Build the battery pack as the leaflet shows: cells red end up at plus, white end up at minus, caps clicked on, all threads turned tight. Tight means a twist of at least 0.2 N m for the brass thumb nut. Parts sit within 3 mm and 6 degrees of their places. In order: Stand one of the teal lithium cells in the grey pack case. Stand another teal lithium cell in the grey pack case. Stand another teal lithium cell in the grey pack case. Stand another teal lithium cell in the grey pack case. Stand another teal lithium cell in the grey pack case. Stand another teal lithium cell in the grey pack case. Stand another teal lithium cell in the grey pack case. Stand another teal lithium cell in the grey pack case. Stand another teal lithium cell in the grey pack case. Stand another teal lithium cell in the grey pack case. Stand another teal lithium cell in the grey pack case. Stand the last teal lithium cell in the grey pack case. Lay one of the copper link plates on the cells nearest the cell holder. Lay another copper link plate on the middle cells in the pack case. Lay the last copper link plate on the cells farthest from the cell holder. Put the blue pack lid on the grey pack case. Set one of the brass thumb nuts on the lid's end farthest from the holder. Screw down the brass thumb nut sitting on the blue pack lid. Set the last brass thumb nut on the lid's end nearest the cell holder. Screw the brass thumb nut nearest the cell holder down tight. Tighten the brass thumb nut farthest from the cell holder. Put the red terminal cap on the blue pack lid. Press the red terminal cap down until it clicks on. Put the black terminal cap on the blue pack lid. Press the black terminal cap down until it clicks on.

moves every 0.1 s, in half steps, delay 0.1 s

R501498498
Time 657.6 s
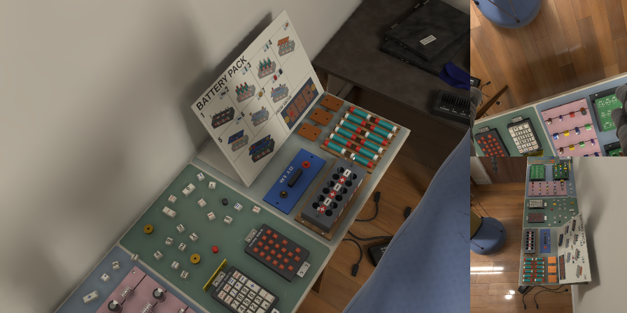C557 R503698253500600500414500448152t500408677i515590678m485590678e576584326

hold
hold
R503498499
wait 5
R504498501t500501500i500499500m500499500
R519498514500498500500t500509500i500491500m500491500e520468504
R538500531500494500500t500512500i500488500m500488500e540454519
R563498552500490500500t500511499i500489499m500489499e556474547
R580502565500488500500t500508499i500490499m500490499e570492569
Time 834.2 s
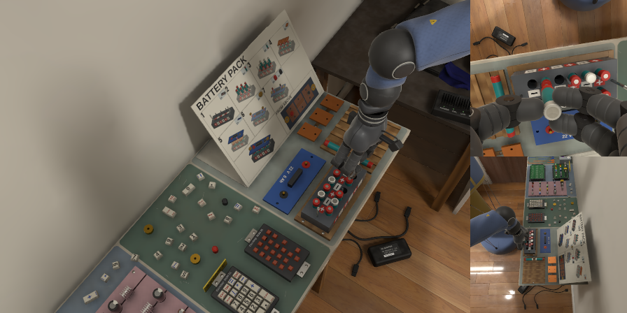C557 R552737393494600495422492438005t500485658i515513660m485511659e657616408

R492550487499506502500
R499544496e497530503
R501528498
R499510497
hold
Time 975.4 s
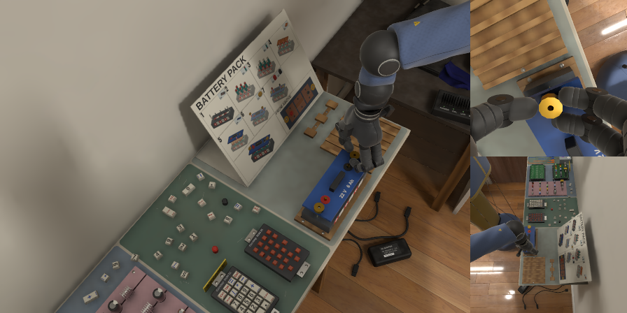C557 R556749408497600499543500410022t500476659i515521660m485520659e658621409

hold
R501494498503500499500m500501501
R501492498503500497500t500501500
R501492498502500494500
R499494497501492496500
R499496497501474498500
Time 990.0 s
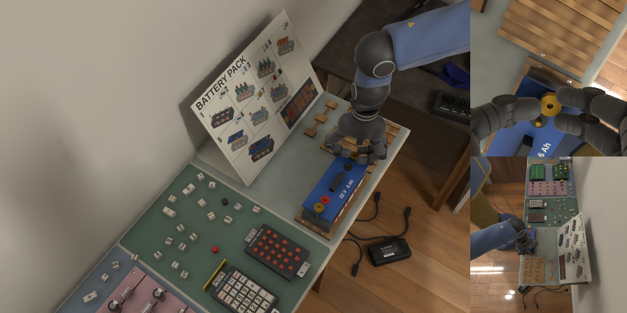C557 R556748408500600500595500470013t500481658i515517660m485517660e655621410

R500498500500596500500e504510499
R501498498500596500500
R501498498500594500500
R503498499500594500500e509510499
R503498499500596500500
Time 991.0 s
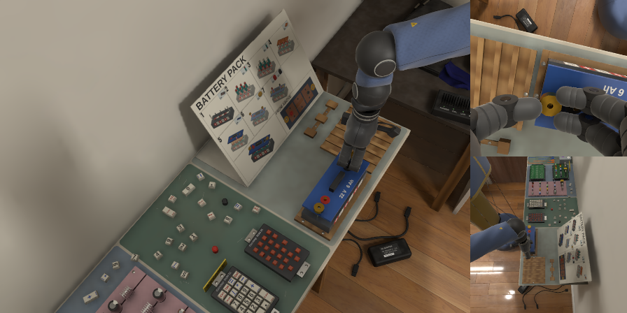C557 R557748408500600501439500421013t500481658i515517660m485517661e658626410

R501498496500594500500e504506499
R502498494500596500500
R502498494500596500500
R502498494499596502500e509510497
R499498496499596502500
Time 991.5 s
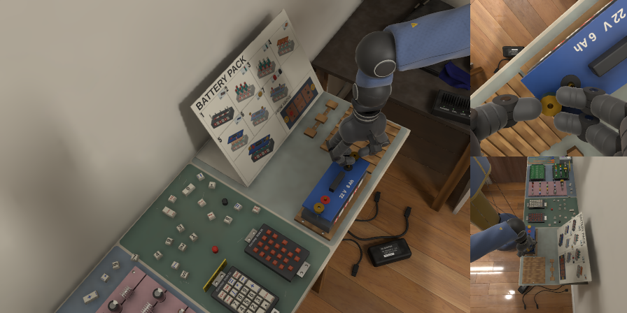C557 R557748408500600501400500500013t500481658i515517660m485517660e658628410

R499498496500594500500
R499498496500594500500e504510499
R497498495500594500500
R497498495499596502500e507506498
R497498495499590502500t500505498i500493496m500493496
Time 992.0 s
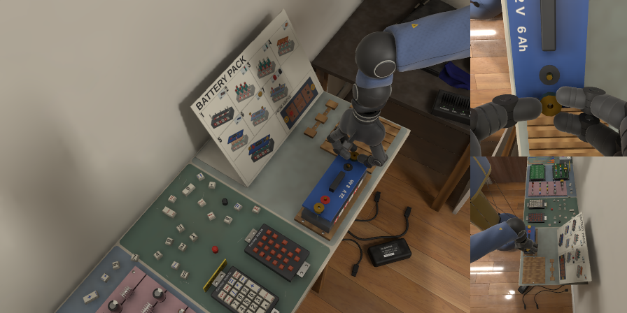C557 R557748408500600500438500579013t500481658i515517660m485517660e659630410

R499498496500568500500
R499498496500542500500
R499498496500520500500
hold
hold
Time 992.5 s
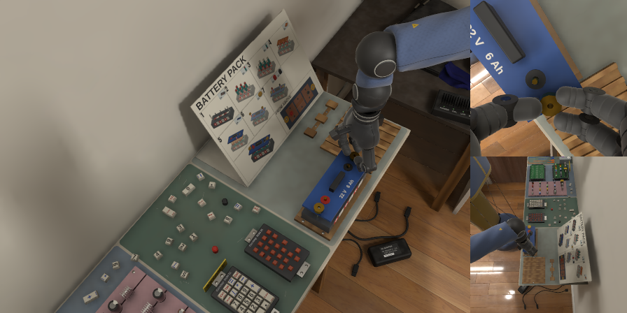C557 R557748407500600500471500596014t500481658i515517660m485517660e659631410

Rt500503499i500495497m500495497
Rt500501499i500498499m500498499
Rt500499500i500501500m500501500
Rt500497500i500503500m500502500
Rt500496500i500504500m500504500
R499498497t500496500i500504500m500504500
Ri500503500m500504500
Rm500502500
R499496497500496500500
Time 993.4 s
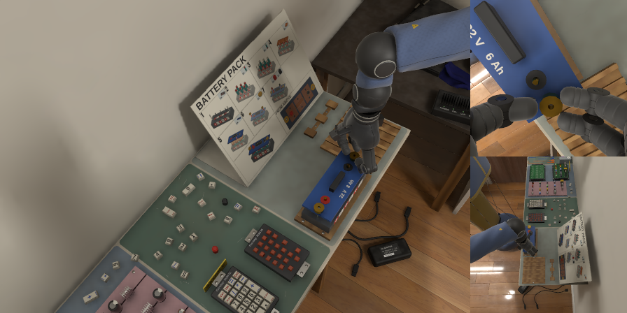C557 R557748407500600500470500596022t500477658i515522660m485521660e659631410

R499496497500478500500
R501494498500456500500e503492499
R501494498502432501500
R501496498502414501500
R503498499501406498500e500494500
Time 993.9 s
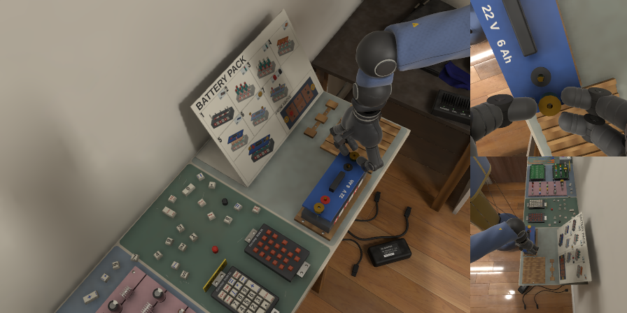C557 R557748407500600500435499576023t500476658i515522660m485522660e659630410

R503498499501404498500
R498496499500404500500
R501498498500404500500e503496499
R501498498500406500500
R499496497502406501500
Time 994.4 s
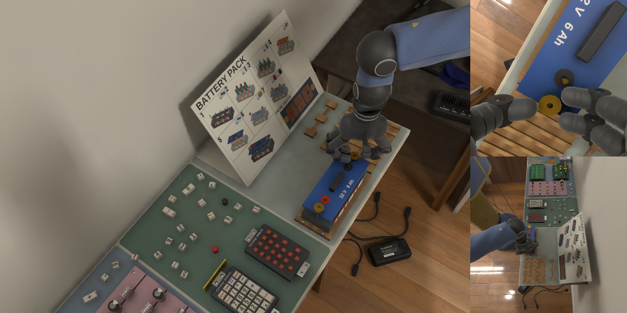C557 R557748408500600500400500494023t500476658i515522660m485522660e658627410

R498496499502406501500e498492499
R498496499501404498500
R498496499501404498500
R499498497500404500500e498496499
R499498497502406501500
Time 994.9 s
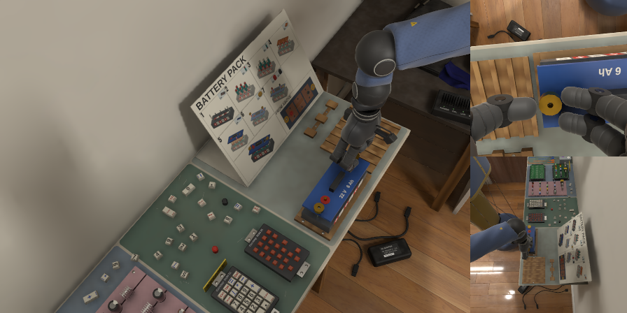C557 R557748408500600500444500417023t500476658i515522660m485522660e657625410

R499496497502406501500
R499496497500404500500e498494499
R497496497500404500500
R497496497502406501500
R499498496503406499500e496494501
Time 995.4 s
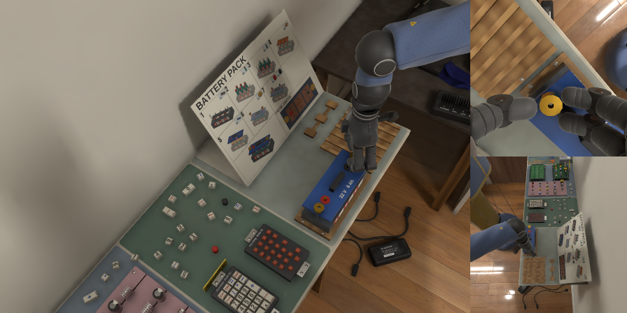C557 R556748408500600500531500405023t500476658i515522660m485522660e657624410

R499498496501404498500
R499496497500406500500e498492499
R499496497500406500500
R499496496502404501500
R497498495502404501500e498494499
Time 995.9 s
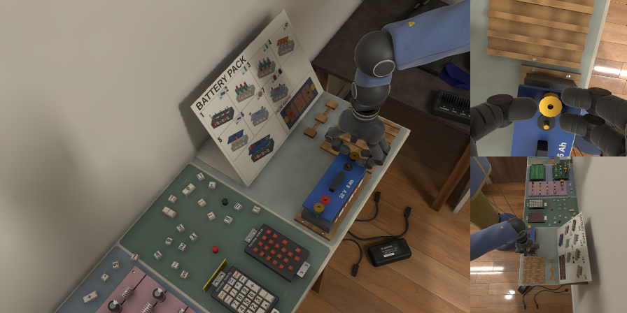C557 R556748408500600500594500466023t500476658i515522660m485522660e655621410

R499498496500406500500
R499496496501406498500
R501496496500404500500e503492499
R501496496500404500500
R501496496502404501500
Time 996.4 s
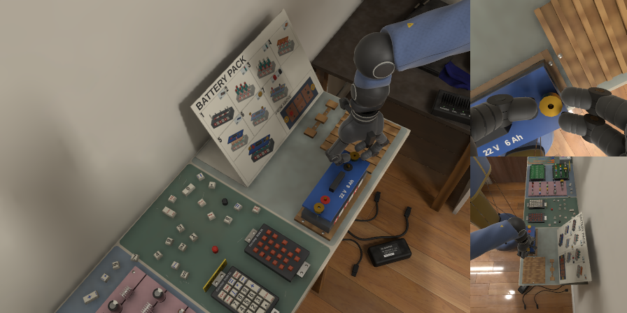C557 R556748408500600500589500546023t500476658i515522660m485522660e654619410

R501498496502406501500e501494498
R501496496500406500500
R499496496501420498500
R501498496501442498500
R501498498500466500500
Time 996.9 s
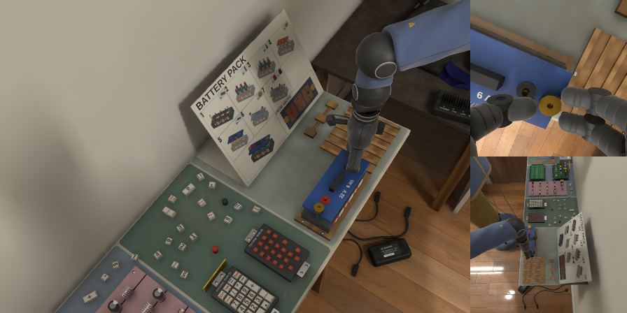C557 R556748407500600500522500597023t500476658i515522660m485522660e654616410

hold
hold
hold
Rt500506501i500495500m500494500
hold
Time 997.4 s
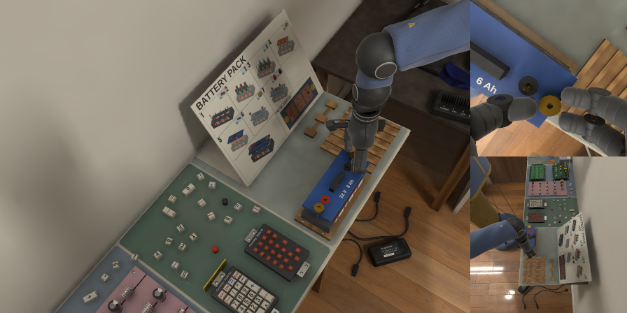C557 R557748407500600500508500600021t500477658i515521660m485521661e654617410

Rt500505500i500495499
Rt500499499i500494499m500494499
Ri500498500
Ri500500499m500497499
Rt500503498i500499499m500498498
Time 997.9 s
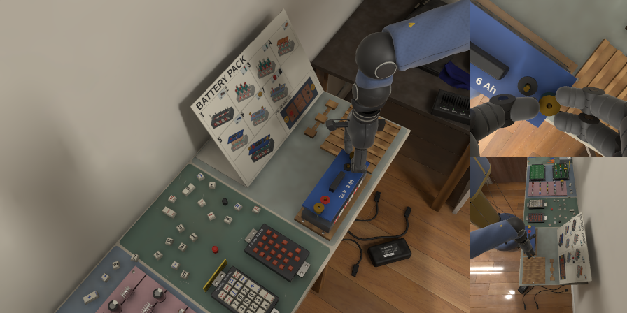C557 R557748408500600500508500600016t500478659i515517660m485516661e654616410

Rt500506497i500497498m500496497
Rt500505499m500497498
Rt500504499m500496498
R499496496500510500500t500504499i500495498e498496499
R499498497500530500500
R499498497500554500500m500495498
R497498497500578500500t500505498i500494497m500494497
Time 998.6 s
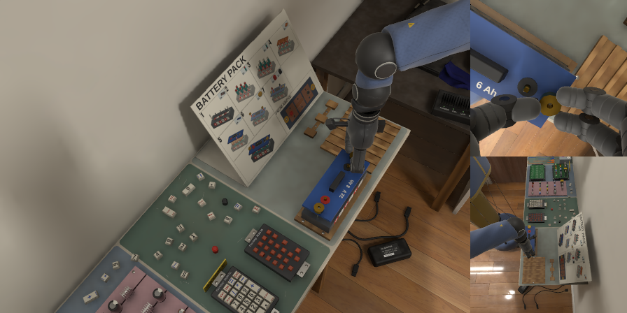C557 R557748407500600500524500597015t500480658i515517660m485517661e654617410

R497498497500590500500t500506498i500493497e504512501
R497498497500594500500
R496498499500596500500e502510501
R498498499500596500500
R498498499502596501500
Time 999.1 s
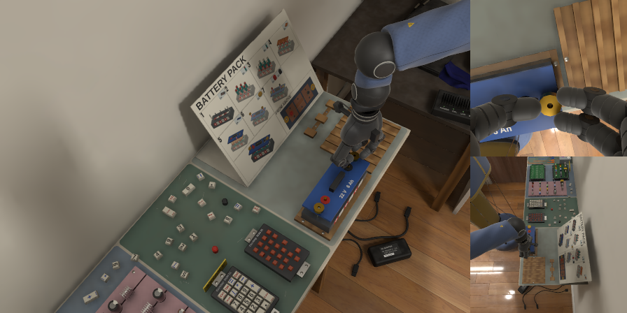C557 R556748407500600500585500553014t500481658i515517660m485517661e654618410

R498498499500596500500e506512500
R498498499500594500500
R498498499500596500500e504510499
R500498500500596500500
R501498498500596500500e504510499
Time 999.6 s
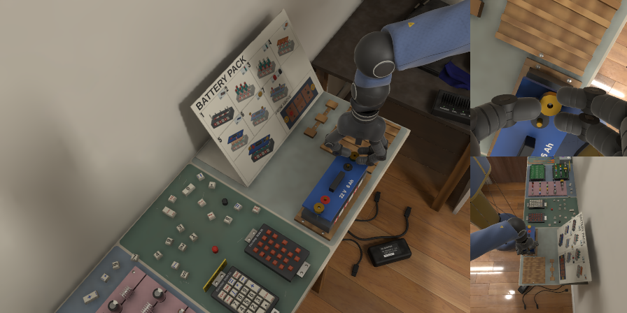C557 R556748408500600500590500456014t500481658i515517660m485517661e655622410

R501498498500594500500
R501498498500596500500
R501498498500596500500e509510499
R501498498500594500500
R501498498500594500500
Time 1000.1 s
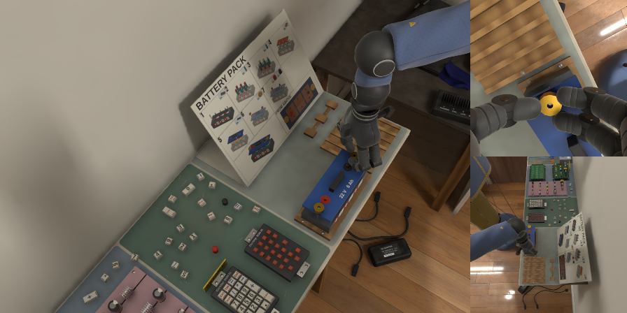C557 R556748408500600500520500402014t500481659i515517660m485517661e656624410

R501498498500596500500e504510499
R501498496500596500500
R501498496500596500500e509508499
R501498496499596502500t500505498i500492496
R501498496500596500500e509510499
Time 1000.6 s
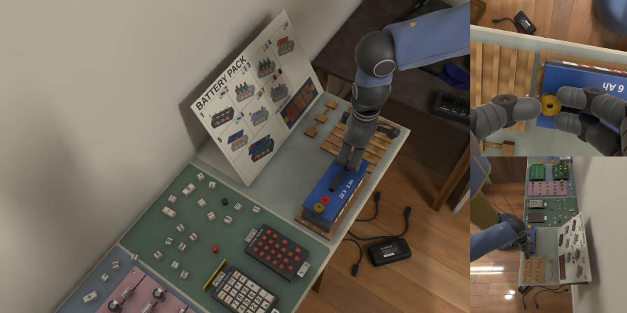C557 R557748408500600500435500424014t500481659i515517660m485517661e658626410

R501498496500594500500
R501498496500594500500e503508499
R502498494499596502500
R500498494499594502500e505510497
R500500494500592500500
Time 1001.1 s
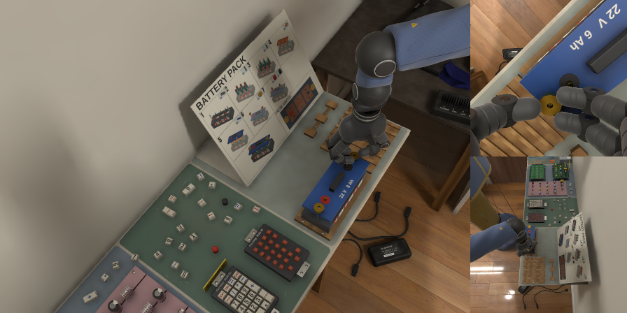C557 R557748408500600500400500505014t500481658i515517660m485517661e658628410

R499498496500590500500
R499498496500590500500e504508499
R499500496500594500500
R497500495499594502500e507506498
R497498495499576502500
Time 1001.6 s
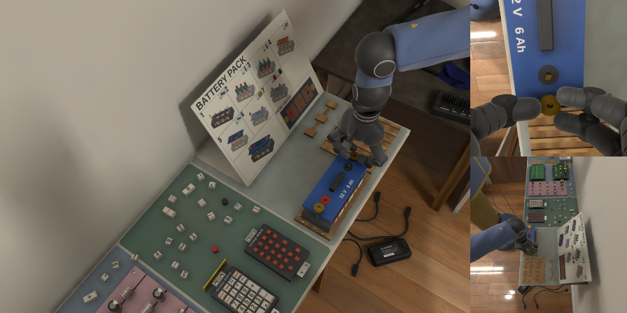C557 R557748408500600500441500580014t500481658i515517660m485517661e659630410

R499498496500552500500
R499498496500530500500
hold
Ri500492495
hold
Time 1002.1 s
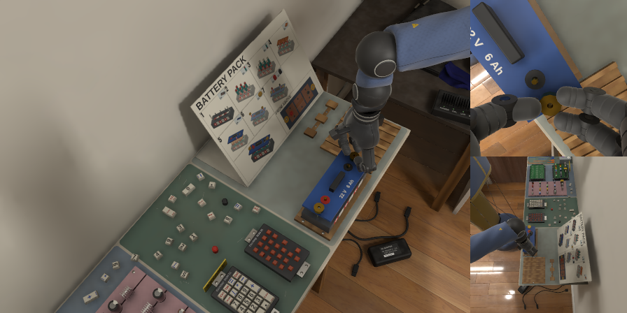C557 R557748407500600500472500596014t500481658i515517660m485517661e659630410

Rt500504499
Rt500502500i500496498m500497499
Rt500499500i500501500m500501500
Rt500498500i500502500m500502500
Rt500496500i500503500m500503500
Rt500496500i500504500m500504500
R499498497t500498500
Rm500503500
hold
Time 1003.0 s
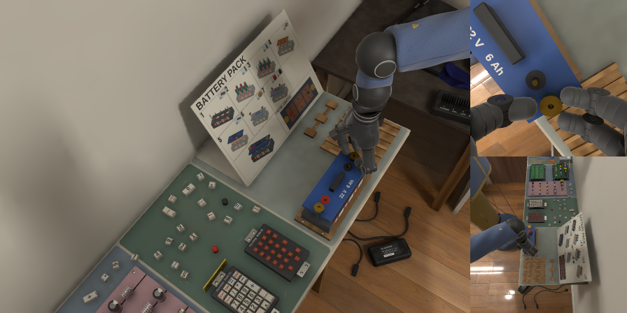C557 R557748407500600500471500596023t500477659i515522661m485521661e659631410

R499496497500486500500m500501499
R501494498500466500500
R501494498500442500500e503496499
R501496498502422501500
R501498498503410499500e502492501
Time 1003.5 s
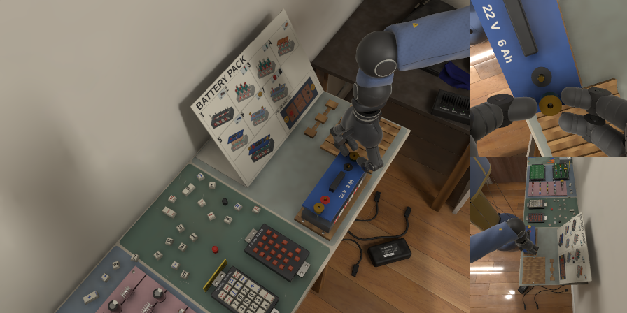C557 R557748407500600500435500576023t500477659i515522661m485522660e659630410

R501498498501408498500
R500496500500410500500
R501496498500410500500e507496498
R501496498502408501500
R499496497502406501500
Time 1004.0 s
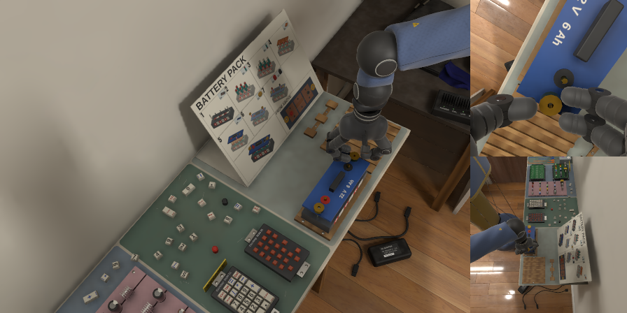C557 R557748408500600500400500507023t500477659i515522661m485522660e659628410

R498498499501406498500e497496501
R498498499501406498500
R498496499500404500500e498490499
R499496497500404500500
R499496497502404501500
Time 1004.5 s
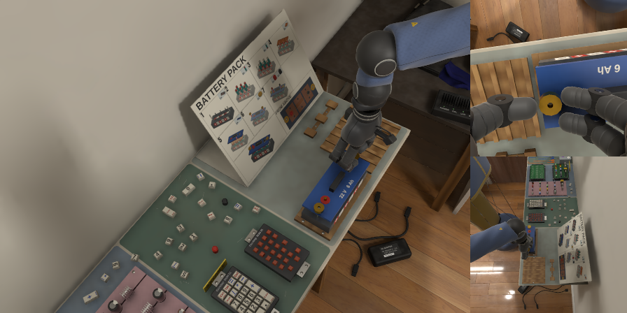C557 R557748408500600500440500420023t500477659i515522661m485522660e658626410

R499498497502404501500e498494499
R499498497501406498500
R496496499501404498500
R497496497500404500500e500498500
R499496497502406501500
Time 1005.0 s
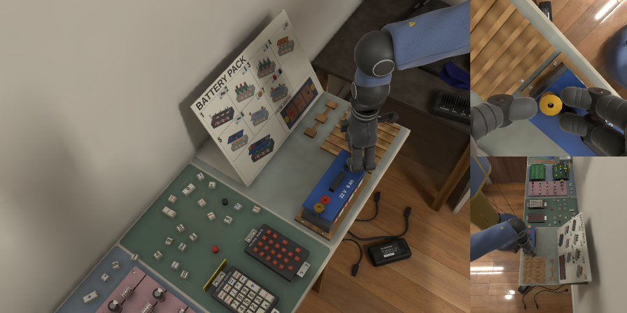C557 R556748408500600500527500404023t500477659i515522661m485522660e656624410

R499498496502406501500e503492499
R499498496500404500500
R499496497500404500500
R499496496501404498500e497492501
R499498496503406499500
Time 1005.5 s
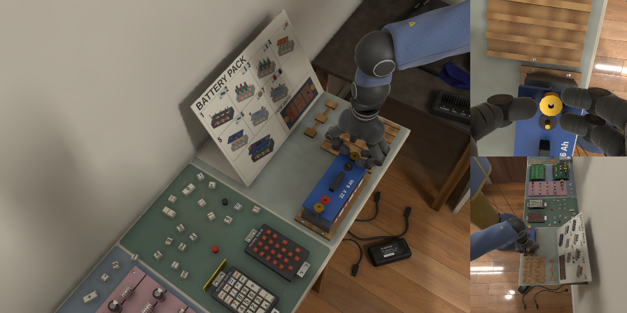C557 R556748408500600500593500462023t500477659i515522661m485522660e655621410

R497496495502404501500e498492499
R499496496500404500500
R501496496500404500500
R501498496500404500500e501492498
R501498496500406500500
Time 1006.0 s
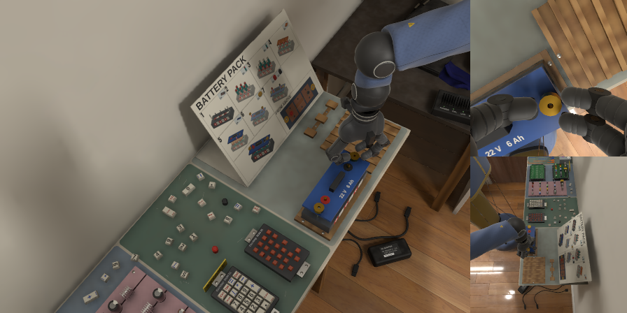C557 R556748408500600500586500551023t500477659i515522661m485522660e654619410

R499496496502406501500
R499496496502404501500e503492499
R501496496501406498500
R501496496501426498500
R501498496500450500500
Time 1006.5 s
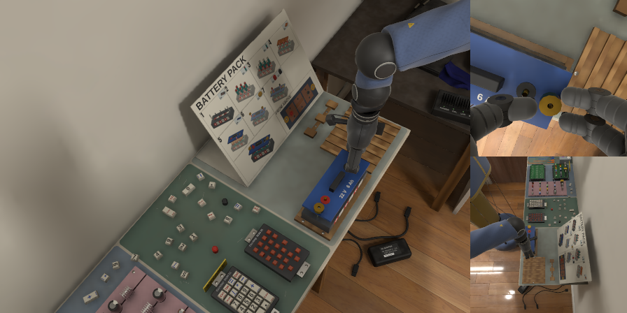C557 R556748407500600500519500598023t500477659i515522661m485522660e654616410

R501498498500474500500
R501498498500492500500
hold
hold
Rt500505500i500494499m500495500
hold
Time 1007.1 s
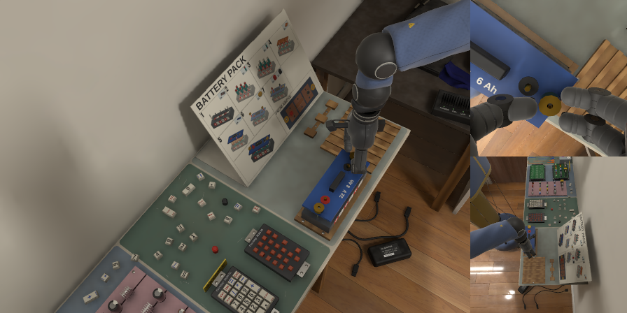C557 R557748407500600500507500600022t500478659i515521660m485522660e654616410

Rm500495500
Rt500503500i500495500m500495500
Rt500498500i500496500m500495500
Rt500499499i500500499m500499499
Rt500502498i500498498m500498498
Rt500505497i500497498m500496497
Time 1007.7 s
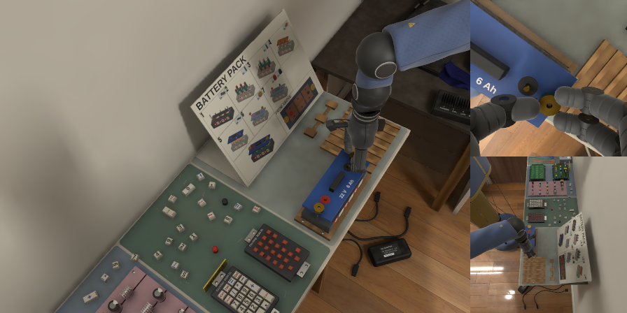C557 R557748407500600500507500600014t500480658i515516660m485517660e654616410

R499496496500508500500t500506497i500496498
R499496496500526500500i500495498m500494498
R499496496500548500500t500506498e500504500
R499496497500572500500m500494497
R499496497500590500500t500506497i500494497e506510500
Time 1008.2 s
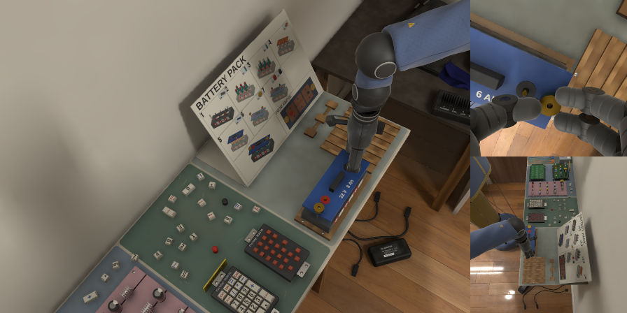C557 R556748407500600500541500591013t500481658i515516660m485517660e654617410

R499498497500596500500
R499498497500596500500e506510500
R499498497500594500500
R499498497500594500500
R499498497500596500500e506512500
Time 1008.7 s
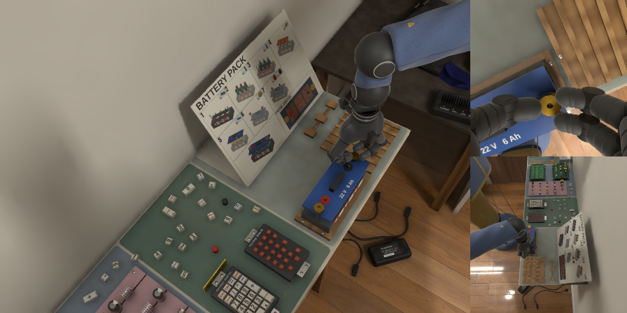C557 R556748408500600500595500532013t500481658i515516660m485517660e654619410

R499498497500594500500
R498498499500594500500e506510500
R498498499500594500500
R498498499500594500500e504510499
R499498497500594500500
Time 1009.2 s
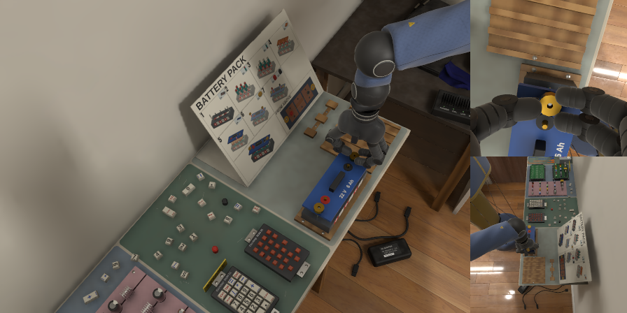C557 R556748408500600500578500438013t500481658i515516660m485517660e656622410

R501498498502596501500
R501498498500596500500e509510499
R501498498500596500500
R501498498500594500500e504508499
R501498498500594500500
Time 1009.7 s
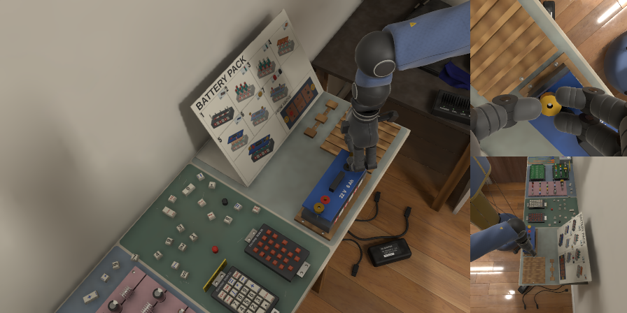C557 R557748408500600500499500400013t500481658i515516660m485517660e657624410

R501498498500596500500
R501498496500596500500e509508499
R501498496500594500500
R501498496500594500500
R501498496500594500500e509508499
